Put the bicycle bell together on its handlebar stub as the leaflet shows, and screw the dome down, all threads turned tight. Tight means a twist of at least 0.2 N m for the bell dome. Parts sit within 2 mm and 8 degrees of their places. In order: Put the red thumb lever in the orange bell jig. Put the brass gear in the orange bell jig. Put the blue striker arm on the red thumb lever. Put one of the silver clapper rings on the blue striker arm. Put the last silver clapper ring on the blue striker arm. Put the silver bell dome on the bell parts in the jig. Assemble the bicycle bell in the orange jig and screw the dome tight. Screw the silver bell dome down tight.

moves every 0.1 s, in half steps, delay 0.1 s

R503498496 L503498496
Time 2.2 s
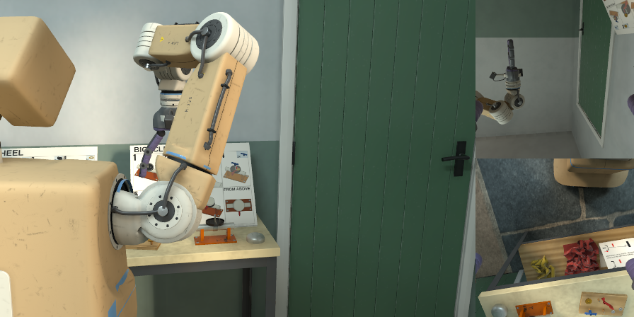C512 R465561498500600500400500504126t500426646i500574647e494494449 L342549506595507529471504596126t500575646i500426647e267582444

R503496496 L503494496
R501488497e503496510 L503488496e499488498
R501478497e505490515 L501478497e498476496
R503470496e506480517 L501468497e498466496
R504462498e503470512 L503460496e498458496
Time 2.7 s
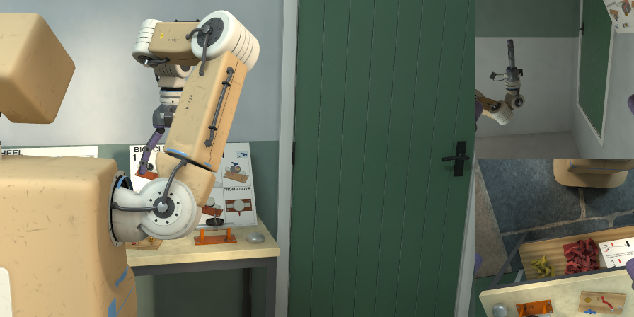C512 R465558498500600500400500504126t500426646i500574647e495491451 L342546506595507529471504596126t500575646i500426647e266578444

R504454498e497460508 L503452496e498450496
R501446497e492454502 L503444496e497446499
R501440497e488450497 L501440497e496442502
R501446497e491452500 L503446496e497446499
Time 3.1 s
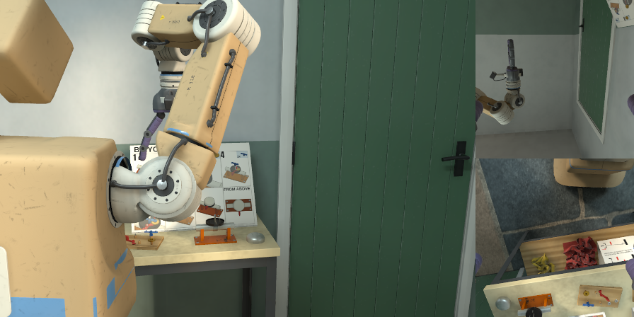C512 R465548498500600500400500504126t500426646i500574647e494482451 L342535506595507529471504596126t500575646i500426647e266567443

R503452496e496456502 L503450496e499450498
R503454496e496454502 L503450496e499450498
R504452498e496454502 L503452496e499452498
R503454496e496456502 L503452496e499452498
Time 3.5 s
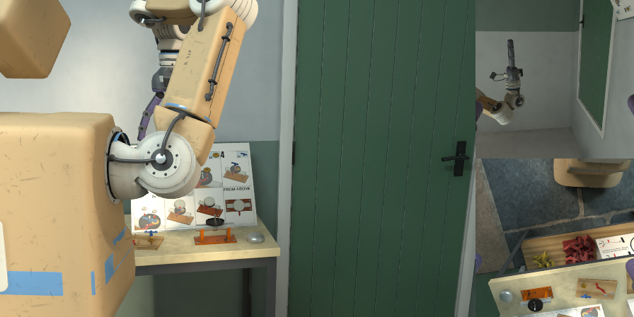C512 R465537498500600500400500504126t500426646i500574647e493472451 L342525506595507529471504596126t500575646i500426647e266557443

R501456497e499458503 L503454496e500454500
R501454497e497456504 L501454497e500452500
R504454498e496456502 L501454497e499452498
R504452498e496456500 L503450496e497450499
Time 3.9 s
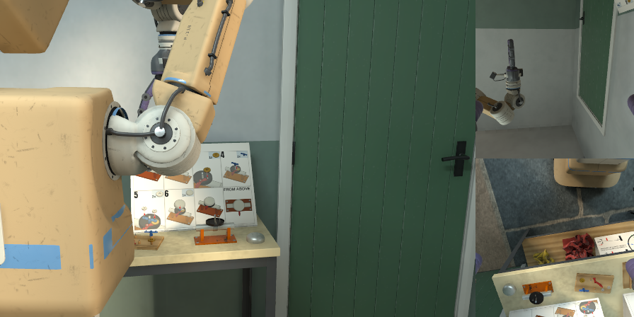C512 R465528498500600500400500504126t500426646i500574647e493463451 L342516506595507529471504596126t500575646i500426647e265547442

R503454496e496456502 L503452496e500454500
R501454497e497456504 L503452496e500452500
R501454497e497456504 L504454498e500452500
R503454496e497456504 L504454498e499452498
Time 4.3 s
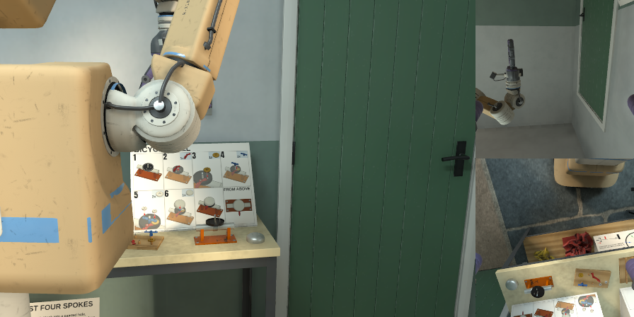C512 R465519498500600500400500504126t500426646i500574647e493453451 L342507506595507529471504596126t500575646i500426647e265538442

R503454496e499456503 L501454497e499454498
R503454496e499456503 L502452495e499454498
R503454496e496456502 L503452496e500452500
R503454496e496456502 L503452496e500452500
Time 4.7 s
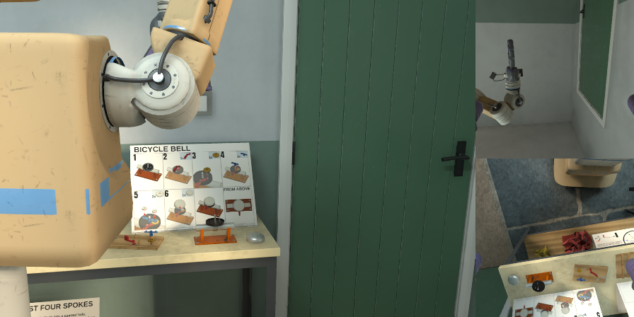C512 R465509498500600500400500504126t500426646i500574647e493444451 L342497506595507529471504596126t500575646i500426647e265528442

R504456498e497458504 L503454496e500454500
R504456498e497458504 L503456496e500456500
R503456496e499458503 L503456496e499454498
R503462496e504460505 L503460496e501458497
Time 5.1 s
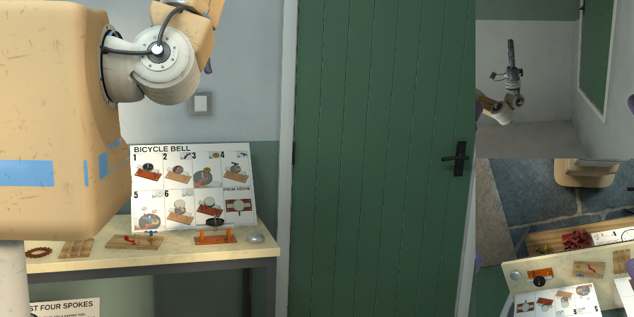C512 R465500499500600500400500504126t500426646i500574647e493435451 L342489506595507529471504596126t500575646i500426647e265519442

R503472496e506466508 L503468496e501466497
R503480496e503478505 L503480496e501478497
L503490496
hold
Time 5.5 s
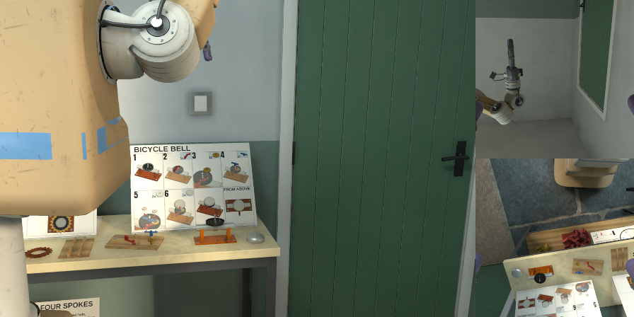C512 R465495498500600500400500504126t500426646i500574647e494430452 L342484506595507529471504596126t500575646i500426647e265514441

hold
hold
hold
B502499506
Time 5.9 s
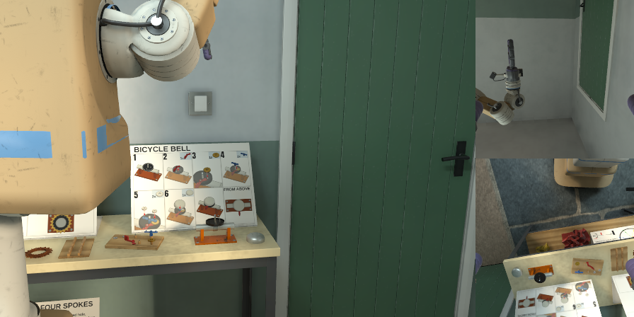C512 R465495498500600500400500504126t500426646i500574647e494430451 L342483506595507529471504596126t500575646i500426647e265514441

B507498517
B513496530
B518495543
B522493554
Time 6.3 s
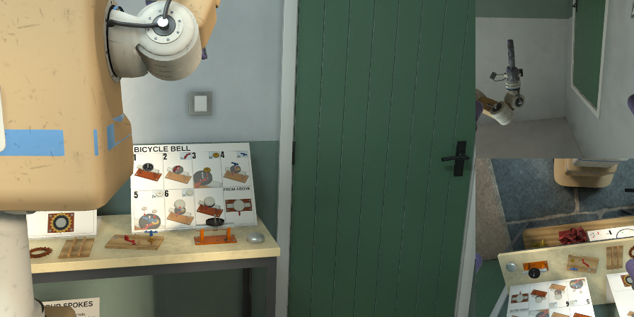C512 R460495508500600500400500496126t500426646i500574647e493430463 L337483505593507536463504593126t500575646i500426647e265514435

B527492565
B530492572
B532492577
B533491579
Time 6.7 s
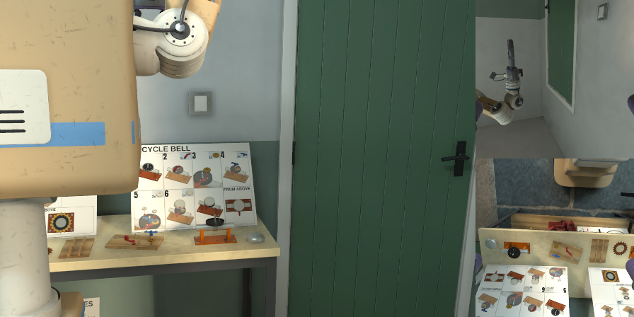C512 R444495529500600500403500477126t500426646i500574647e485430492 L324483503584507554446504584126t500575646i500426647e268514419

L502496495 B533491580
B532492577
B530492571
B527492564
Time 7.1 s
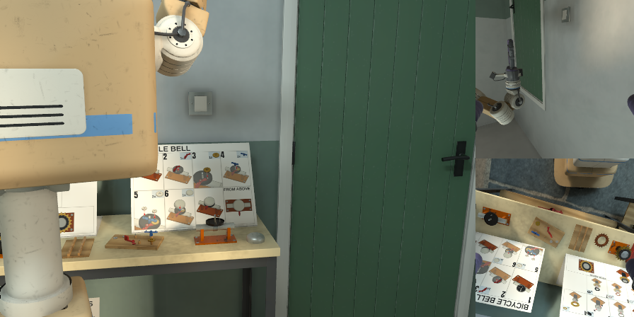C512 R422495549500600500410500455126t500426646i500574647e470430521 L310483496570507571428504570126t500575646i500426647e274514402

B521494553
B517495543
B512496529
B507498515
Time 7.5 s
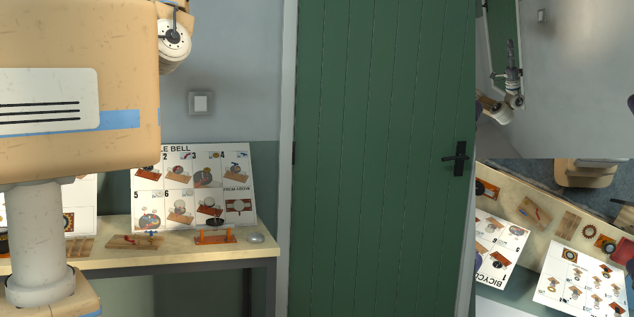C512 R407495557500600500417500445126t500426646i500574647e459430536 L303483491560507580420504560126t500575646i500426647e279514393

hold
hold
hold
hold
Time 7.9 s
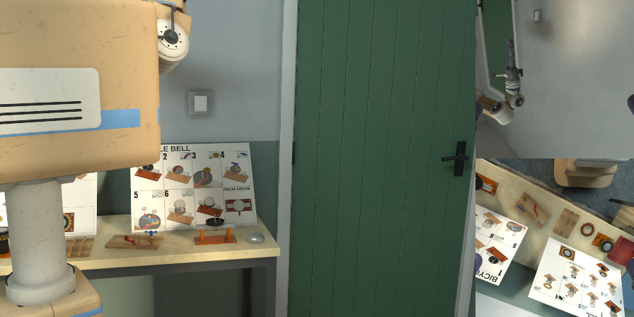C512 R406495558500600500417500444126t500426646i500574647e458430537 L303483491560507580420504559126t500575646i500426647e280514393

hold
hold
R503502501500498500500
R499508503498494501500
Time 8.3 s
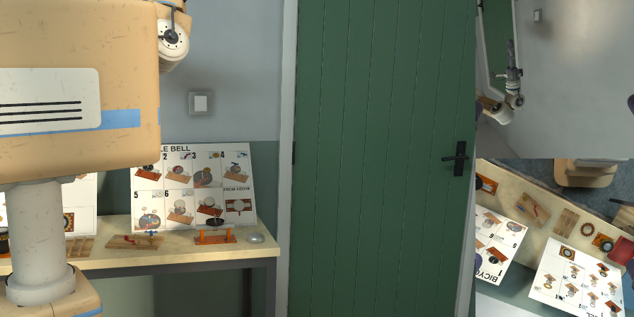C512 R406496558500600500417500444126t500426646i500574647e458430538 L303483491560507580420504559126t500575646i500426647e280514393

R494518505497490504500
R487530511495486504500
R482540513494480505500
R475550517493476508500
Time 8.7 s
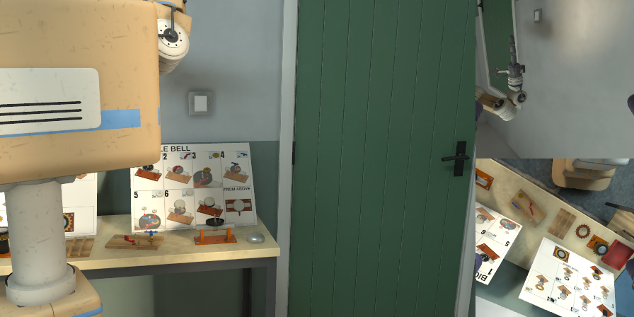C512 R403502560498600496424496435126t500426646i500574647e456434542 L303483491560507580420504559126t500575646i500426647e280514393

R469560515493472512500
R466570512492470515500
R460580508490468520500
R455588504487468524500
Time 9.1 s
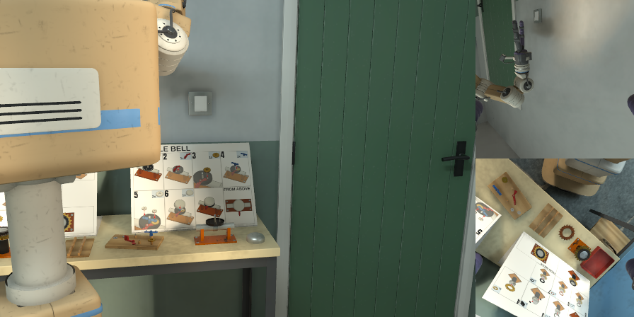C512 R394516562490599488440485421126t500426646i500574647e455443553 L303483491560507580420504559126t500575646i500426647e280514393

R451592499487468528500
R448596494488472535500e507590561
R447598487488476539500e515602559
R450600484488480544500
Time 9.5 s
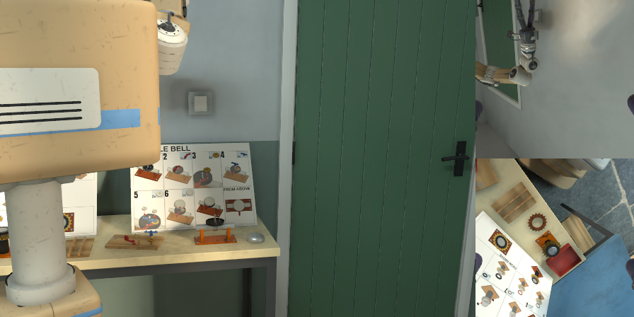C512 R382536561473593475463466414126t500426646i500574647e456460565 L303483491560507580420504559126t500575646i500426647e280514393

R451598481488486545500
R454594482491496546500
R462588485492506548500e544620523
R472586491495514549500e555626513
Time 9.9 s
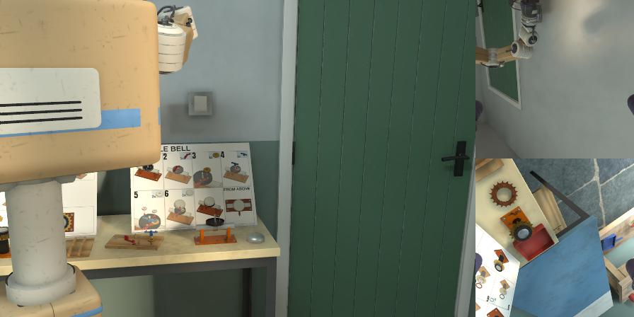C512 R371556557448579467480451415126t500426646i500574647e462483572 L303483491560507580420504559126t500575646i500426647e280514393

R486580502498522543500e557620499
R502578513500530538500e565608487
R515576522502540532500e568602476
R517564525496552529500e560594469
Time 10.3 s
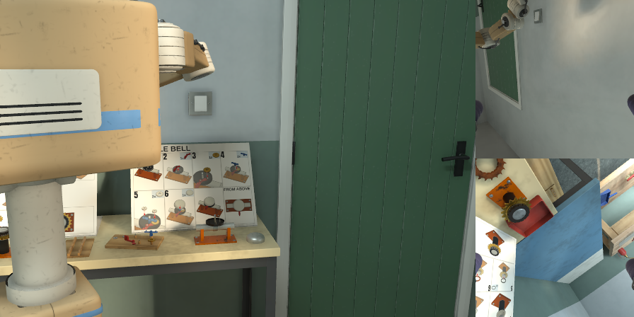C512 R370573560424562479478445419126t500426646i500574647e474505570 L303483491560507580420504560126t500575646i500426647e280514393

R505542524479566526500e545588465
R490520525458580529500e530588461
R489506532444588531500e520584459
R506504539436592533500e520580453
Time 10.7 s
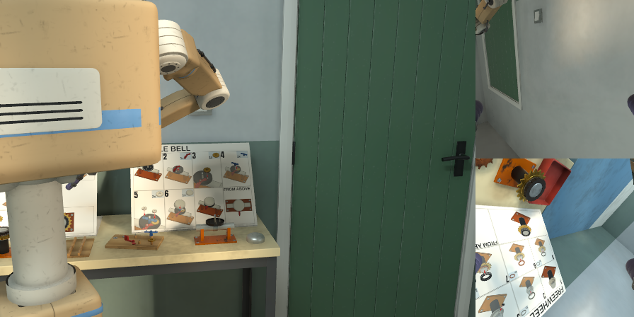C512 R368579567412546509455423455126t500426646i500574647e481522563 L303483491560507580420504560126t500575646i500426647e280514393

R533514546432594535500e521578448
R559524549432596535500e523572442
R581534559426606535500e520570440
R593536569421616542500e508566438
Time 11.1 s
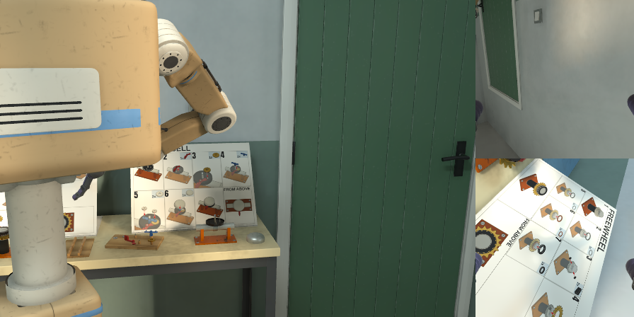C512 R378583578422541547468409527126t500426646i500574647e486536552 L303483491560507580420504560126t500575646i500426647e280514393

R596540571419624548500
R591538561425622551500
R586540541431616551500
R585544519436612551500e469546459
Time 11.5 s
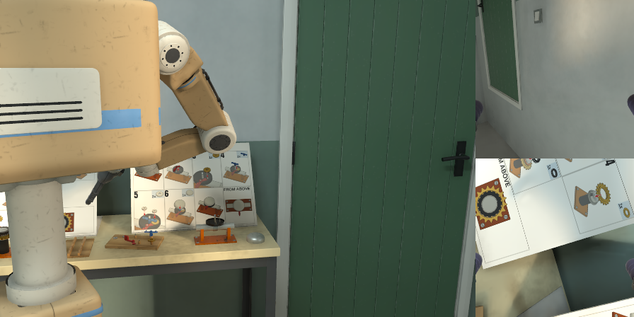C512 R397592591458555572540440569126t500426646i500574647e485547541 L303483491560507580420504560126t500575646i500426647e280514393

R581546499445604546500e470538465
R572546483450596539500e471532467
R565546473455588535500e472528469
R553540468463578529500e475524475
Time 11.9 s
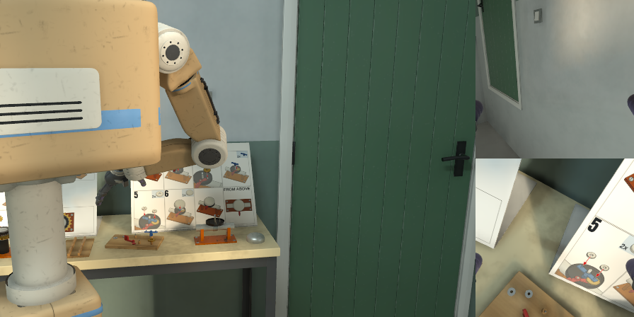C512 R413602589488574566591481537126t500426646i500574647e481553534 L303483491560507580420504559126t500575646i500426647e280514393

R545536465469566524500e480518481
R535528468474556519500e484512485
R526522472480542514500
R518514478486530509500
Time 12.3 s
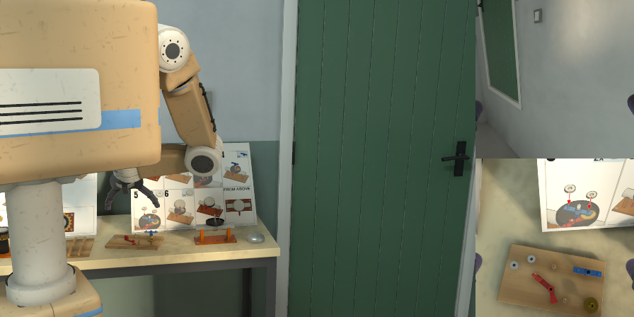C512 R421609582501585553600498501126t500426646i500574647e479557529 L303483491560507580420504559126t500575646i500426647e279514393

R510506489493516503500
R505500496
R502498499500502500500
hold
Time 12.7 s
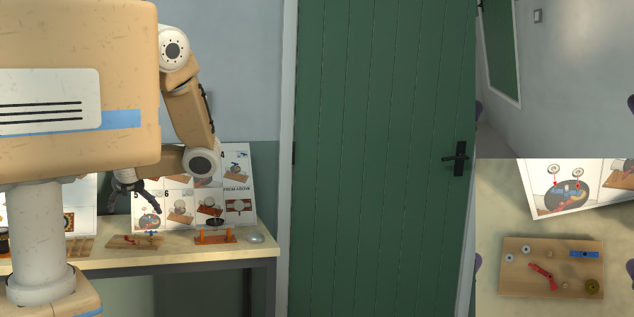C512 R422610580504586550600500493126t500426646i500574647e478557530 L303483491560507580420504559126t500575646i500426647e279514393

hold
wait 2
R504496498
hold
hold
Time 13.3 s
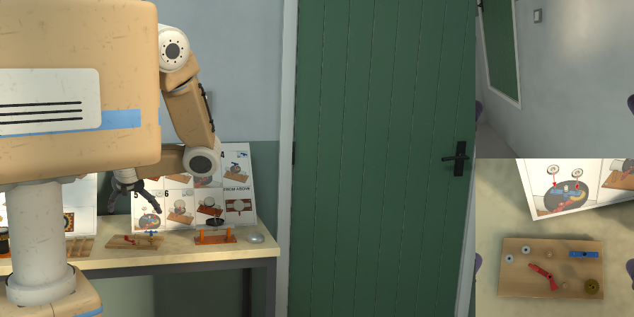C512 R422610580504586550600500493126t500426646i500574647e478556530 L303483491560507580420504559126t500575646i500426647e279514393

Rt500501500i500499500
R502498499497496499500t500512500i500488500
R500500500494490496500
R496504500489484492500t500510499i500489499
R494506501489480490500t500507499i500490499
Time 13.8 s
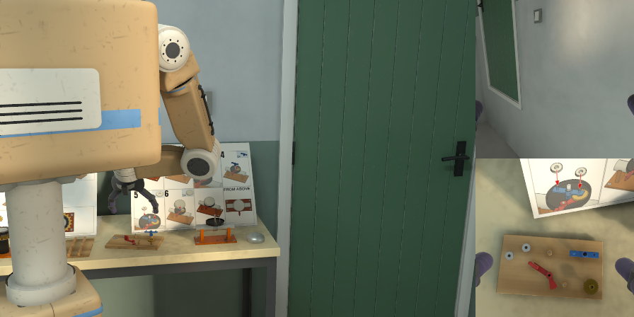C512 R422611580503588547600496500107t500438646i500561647e476558527 L303483491560507580420504559126t500575646i500426647e279514393

R494506501486476489500t500506500i500489500
R494506501484472490500t500506500i500488500
R494508501484472490500t500506500i500488500
R492508502484472490500t500507500i500488500
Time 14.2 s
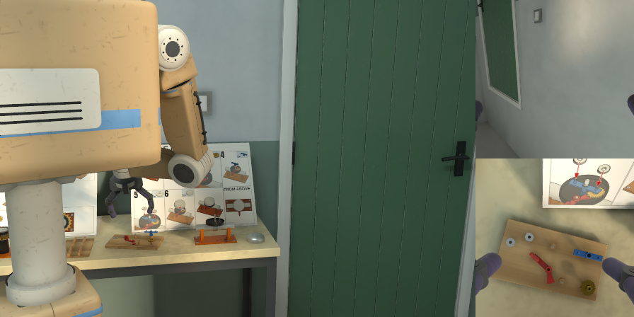C512 R420613580503593537598490519085t500446646i500548647e470562520 L303483491560507580420504559126t500575646i500426647e279514393

R493508503485472492500t500508500i500488500
R493508503485470492500t500508500i500488500
R494508501486470493500t500508500i500488500
R494508501486470493500t500508500i500488500
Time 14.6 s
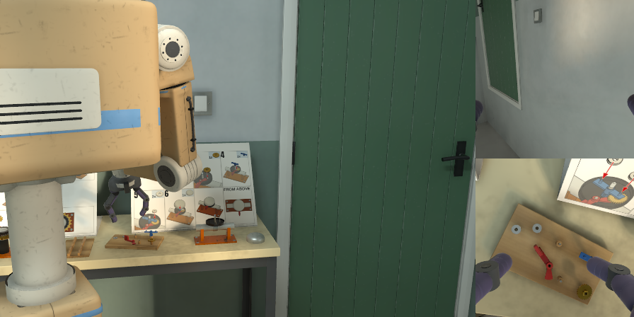C512 R418615581502596527590487541061t500455646i500534647e463563518 L303483491560507580420504559126t500575646i500426647e279514393

R496510500484470494500t500509500i500488500
R495510503484470494500t500512500i500488500
R495510503485470496500t500512500i500495500
R496510502486470498500t500512500i500495500
